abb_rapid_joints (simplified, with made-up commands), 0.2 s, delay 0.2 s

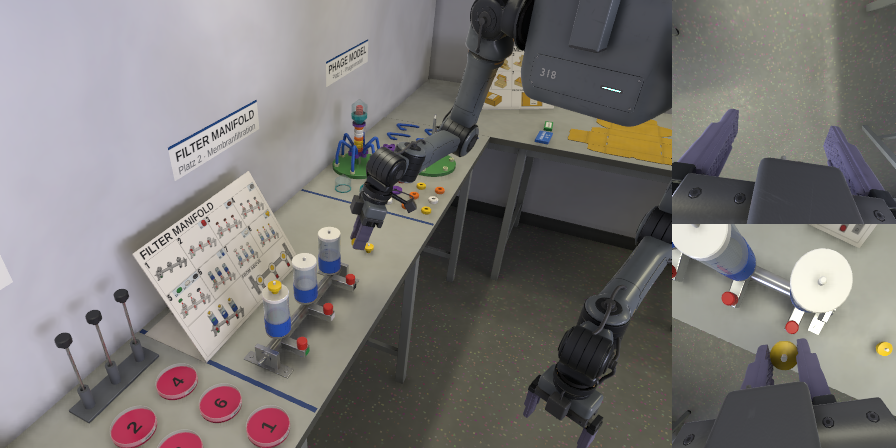R joints -7 14 -9 113 7 -91 39, 430 -285 187, 25 -16 -96, -55 -84 0, 28. L joints 2 0 4 84 5 -85 -8, 438 275 61, 0 0 -100, 0 -100 0, 94. Torso joints 625. Base. Camera 1116 437 904, -54 -63 -56, -76 65 0
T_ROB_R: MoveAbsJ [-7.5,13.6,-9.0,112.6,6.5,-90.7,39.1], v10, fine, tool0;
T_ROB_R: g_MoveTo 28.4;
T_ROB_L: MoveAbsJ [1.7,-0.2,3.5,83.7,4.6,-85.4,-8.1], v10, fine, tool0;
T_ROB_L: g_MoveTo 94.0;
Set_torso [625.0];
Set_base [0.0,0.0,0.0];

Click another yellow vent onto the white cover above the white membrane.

T_ROB_R: MoveAbsJ [8.6,10.4,-7.2,100.1,4.8,-94.2,35.6], v400, fine, tool0;
T_ROB_R: g_MoveTo 18.3;
T_ROB_L: MoveAbsJ [1.7,-0.3,3.6,83.7,4.6,-85.4,-8.1], v10, fine, tool0;
Set_base [0.1,0.0,0.0];
